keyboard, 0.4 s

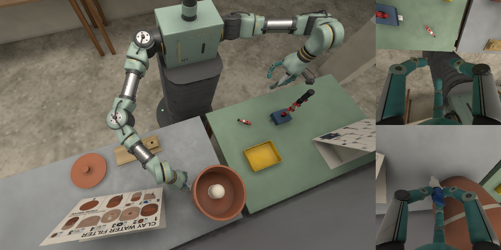R 1 913 64, 35 93 -11, 93 -34 9, 21, tips 0 -21 145, 14 9 146, -13 11 148. L 405 634 478, -25 97 -4, -51 -16 -85, 52, tips 0 34 147, 29 -17 147, -29 -17 146. Base. Camera 1008, 2 92 39, 100 -3 0

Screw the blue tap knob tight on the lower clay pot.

R> i15 e39 l5 x14 thumb 0 -2 1 index 4 1 2 middle -5 6 4
